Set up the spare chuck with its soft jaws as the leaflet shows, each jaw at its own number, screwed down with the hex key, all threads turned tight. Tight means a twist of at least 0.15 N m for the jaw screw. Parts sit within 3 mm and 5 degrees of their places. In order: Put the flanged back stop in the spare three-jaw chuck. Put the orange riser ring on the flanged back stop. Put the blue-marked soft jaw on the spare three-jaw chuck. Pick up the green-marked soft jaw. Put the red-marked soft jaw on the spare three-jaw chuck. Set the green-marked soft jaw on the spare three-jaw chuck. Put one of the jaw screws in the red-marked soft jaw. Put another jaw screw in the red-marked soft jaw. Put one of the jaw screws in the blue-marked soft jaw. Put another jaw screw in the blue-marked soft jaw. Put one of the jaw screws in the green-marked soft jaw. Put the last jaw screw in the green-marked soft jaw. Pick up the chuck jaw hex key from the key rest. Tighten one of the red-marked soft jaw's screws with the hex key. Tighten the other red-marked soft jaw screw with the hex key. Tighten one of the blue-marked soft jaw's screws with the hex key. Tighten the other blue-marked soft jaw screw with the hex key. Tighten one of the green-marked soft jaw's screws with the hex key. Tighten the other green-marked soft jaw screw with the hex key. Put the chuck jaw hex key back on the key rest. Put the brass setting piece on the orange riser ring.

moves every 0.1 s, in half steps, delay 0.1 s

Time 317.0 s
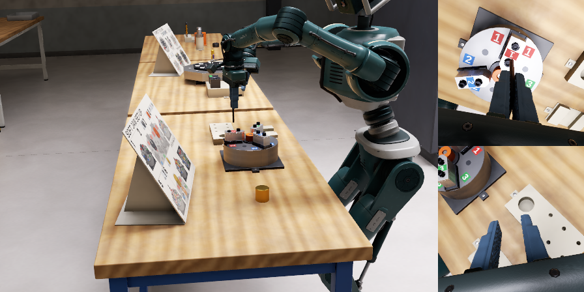C518 R516616789475577442409501541026e595577860 L512615720501600499443501582006e551539661

L514500505500398500500e516472518
L514500505500404500500e516472518
L509500502499440501500
hold
L500500500500498500500
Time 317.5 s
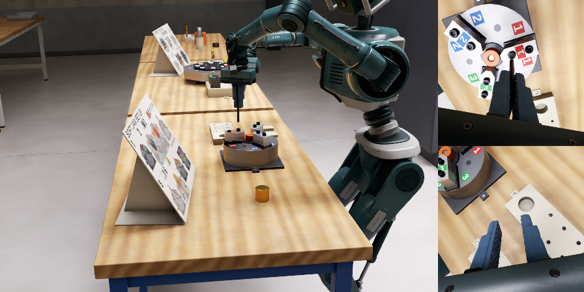C518 R516616789474577442409501541026e595577860 L515615721500600498408501540006e555533665

hold
hold
L500518500
L499536501
L500530500501500499500
L500514500
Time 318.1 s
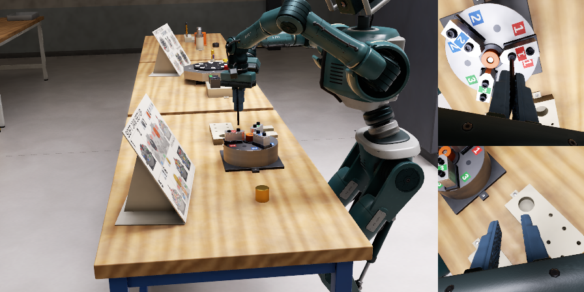C518 R516616789475577442409501541026e595577860 L515620721501600499408501540006e553536665

L500508500
L500506500
L500504500
L500502500
hold
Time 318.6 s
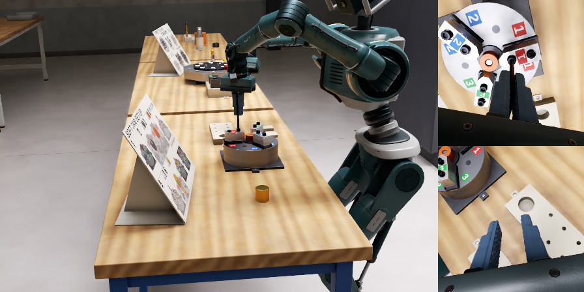C518 R516616789474577442409501541026e595577860 L515622721501600499408501540006e553536665

hold
L501500499500546500500
L501500499500594500500e491518481
L503500497500612500500
L503500497500612500500
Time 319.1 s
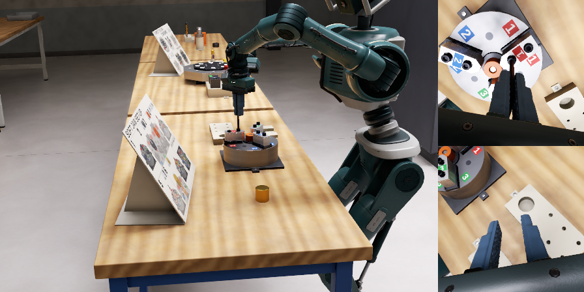C518 R516615789474577442409501541026e595577860 L515622721500600499443501582006e551540662

R500500500 L500500497501612499500e491526478
L500500497501610499500
L500500497500610500500e491524483
L500500497500612500500
L497500497501612499500e492522488
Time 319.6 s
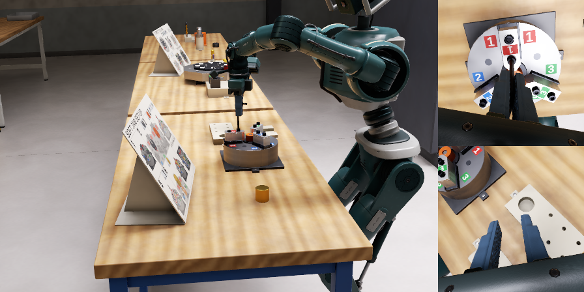C518 R516615789474577442409501541026e595577860 L515622719501600499553501585006e548547656

L497500497501612499500
L496500499500612500500
L496500499501612501500e495516493
L496500499501612501500
L496500502501612501500
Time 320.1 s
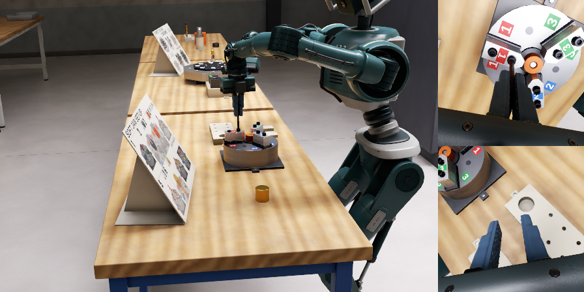C518 R516615789474577442409501541026e595577860 L514622719501600499600499506006e546553654

L496498502500612500500e494520497
L496498502500612500500
L497500503501612501500e496514499
L497500503501612501500
L499500504501610501500
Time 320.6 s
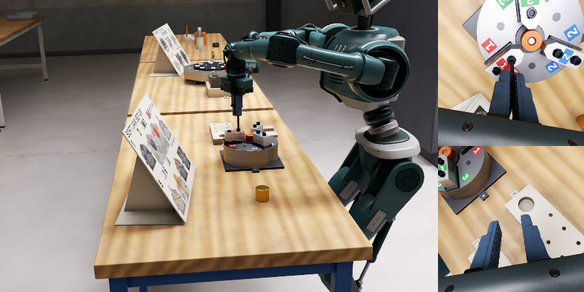C518 R516615789474577442409501541026e595577860 L513622720501600499545499411006e545558653

L499500504501612501500e496514502
L499500504500612500500
L499500504500612500500
L500500506501612501500e499510499
L502498504501604501500
